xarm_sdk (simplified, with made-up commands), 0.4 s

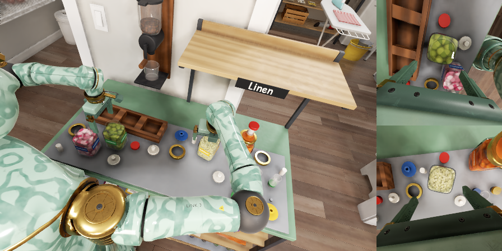R 505 -417 160, 23 3 -97, 14 -99 0, 110. L 452 22 152, 0 0 -100, -100 -1 0, 104. Base. Camera -9 -401 802, 65 10 -75, 27 -96 11
right.set_servo_cartesian([504.6, -416.9, 159.6, 180.0, -13.7, 8.3])
right.set_gripper_position(850)
left.set_servo_cartesian([451.5, 21.7, 151.6, 179.8, -0.2, -89.2])
left.set_gripper_position(804)
base.move(0.0, 0.0, 0.0)

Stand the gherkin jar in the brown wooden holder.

right.set_servo_cartesian([508.2, -417.1, 153.4, 179.8, -15.6, -14.2])
right.set_gripper_position(804)
left.set_servo_cartesian([451.8, 21.8, 151.4, 179.7, -0.2, -89.2])
base.move(0.2, 0.2, 0.0)
